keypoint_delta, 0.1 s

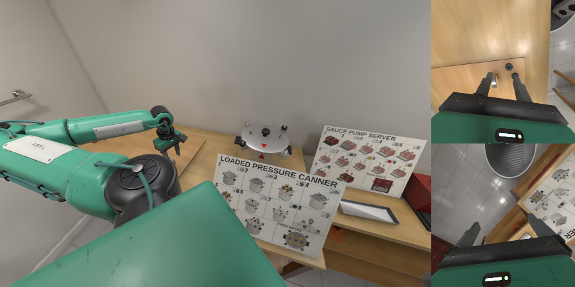R 371 306 -23, 0 100 0, -54 0 84, 110. L -199 486 463, 0 100 -1, -64 0 -77, 48. Base. Head 57 41. Camera 1452, 0 66 75, 100 0 0

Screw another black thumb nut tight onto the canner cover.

R500500500500501500500500500 L454528493519500491482500513 B500500500 E500500
